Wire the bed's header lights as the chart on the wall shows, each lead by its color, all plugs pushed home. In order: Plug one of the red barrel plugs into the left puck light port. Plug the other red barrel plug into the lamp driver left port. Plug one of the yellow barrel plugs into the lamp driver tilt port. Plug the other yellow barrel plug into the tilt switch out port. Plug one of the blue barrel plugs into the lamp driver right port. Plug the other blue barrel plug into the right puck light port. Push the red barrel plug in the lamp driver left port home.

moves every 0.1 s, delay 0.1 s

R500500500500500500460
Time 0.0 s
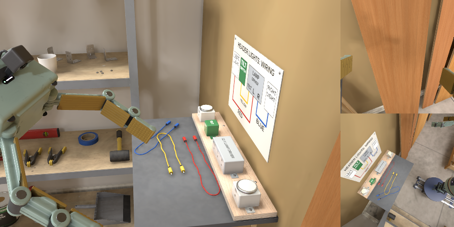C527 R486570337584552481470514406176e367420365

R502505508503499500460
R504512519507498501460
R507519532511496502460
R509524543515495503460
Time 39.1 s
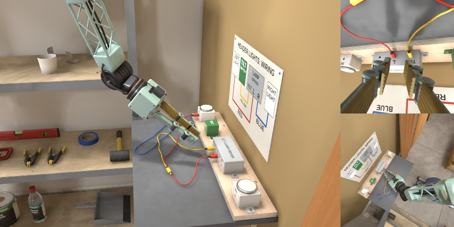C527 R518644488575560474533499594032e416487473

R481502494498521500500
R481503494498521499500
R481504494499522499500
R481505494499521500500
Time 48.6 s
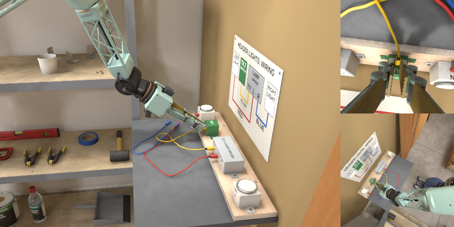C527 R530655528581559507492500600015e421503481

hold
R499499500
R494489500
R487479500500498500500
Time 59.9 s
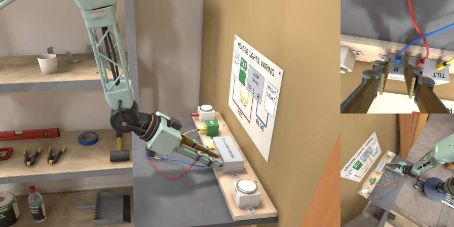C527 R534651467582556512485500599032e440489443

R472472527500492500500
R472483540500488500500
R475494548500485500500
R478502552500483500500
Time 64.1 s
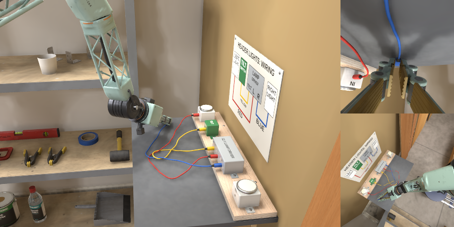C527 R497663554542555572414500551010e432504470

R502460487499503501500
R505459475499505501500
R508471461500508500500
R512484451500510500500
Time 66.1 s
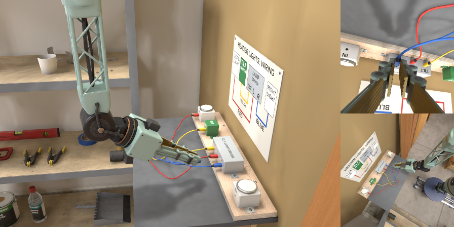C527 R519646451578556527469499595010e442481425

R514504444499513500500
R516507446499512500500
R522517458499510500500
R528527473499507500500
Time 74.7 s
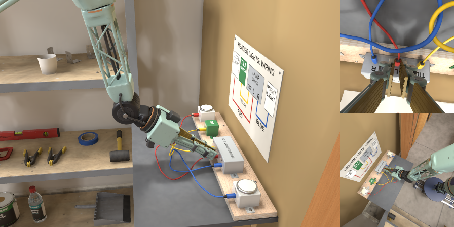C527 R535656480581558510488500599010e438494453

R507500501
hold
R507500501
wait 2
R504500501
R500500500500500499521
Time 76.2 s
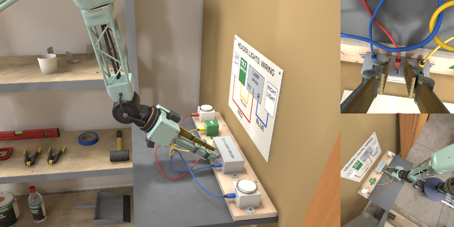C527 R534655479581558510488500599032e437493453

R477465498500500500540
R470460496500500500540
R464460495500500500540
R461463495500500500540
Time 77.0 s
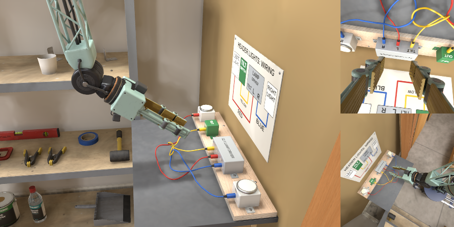C527 R506626476581557511487499599072e413464449

R488491498
hold
hold
hold
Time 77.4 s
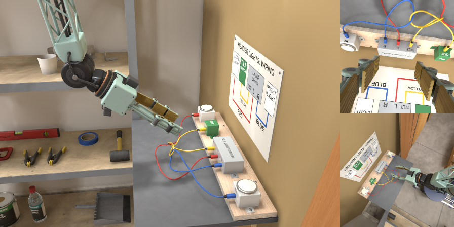C527 R503624475581558510488499599080e410461448

hold
hold
hold
hold
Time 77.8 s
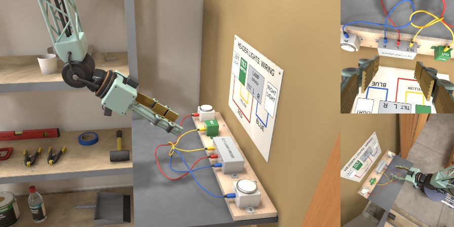C527 R503624476581558510488499599080e410461448

hold
hold
hold
hold
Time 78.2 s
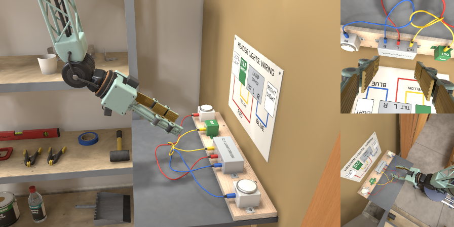C527 R503624476581558510488500599080e410461448

done
